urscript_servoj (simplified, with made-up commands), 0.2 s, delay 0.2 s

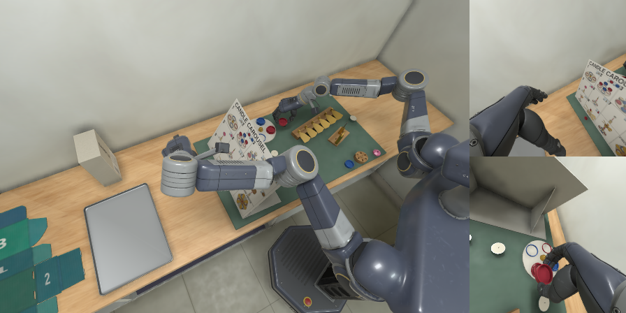R joints 52 99 -107 79 117 -41 -23, 583 -236 122, -1 1 -100, 77 63 0, 36, tips 15 21 124, 23 73 125, 6 72 125, -10 42 56, -22 42 51. L joints -8 111 75 59 -55 -107 -57, 602 289 387, 2 -23 -97, -93 35 -10, 96, tips 15 12 123, 21 -106 124, 4 -106 125, -13 -107 122, -28 -104 102. Torso joints 536. Base. Camera 297 474 981, 32 -40 -86, -74 -67 4
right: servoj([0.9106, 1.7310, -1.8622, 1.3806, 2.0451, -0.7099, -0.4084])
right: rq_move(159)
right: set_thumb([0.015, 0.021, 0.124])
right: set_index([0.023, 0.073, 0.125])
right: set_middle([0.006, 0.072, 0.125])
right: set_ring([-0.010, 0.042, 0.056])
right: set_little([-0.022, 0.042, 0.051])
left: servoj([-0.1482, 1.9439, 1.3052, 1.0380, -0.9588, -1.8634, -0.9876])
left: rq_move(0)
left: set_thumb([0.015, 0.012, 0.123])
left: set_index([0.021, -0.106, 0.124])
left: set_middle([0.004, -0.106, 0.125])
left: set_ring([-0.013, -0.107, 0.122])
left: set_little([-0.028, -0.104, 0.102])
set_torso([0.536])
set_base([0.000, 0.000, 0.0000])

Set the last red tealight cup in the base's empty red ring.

right: servoj([0.5720, 1.7071, -2.0362, 1.1160, 1.9348, -0.5756, -0.0347])
right: rq_move(198)
right: set_thumb([0.016, 0.031, 0.122])
right: set_index([0.023, 0.067, 0.125])
right: set_middle([0.006, 0.067, 0.124])
right: set_little([-0.021, 0.042, 0.052])
left: servoj([-0.1481, 1.9454, 1.3047, 1.0378, -0.9593, -1.8651, -0.9870])
set_base([0.000, 0.000, -0.0001])
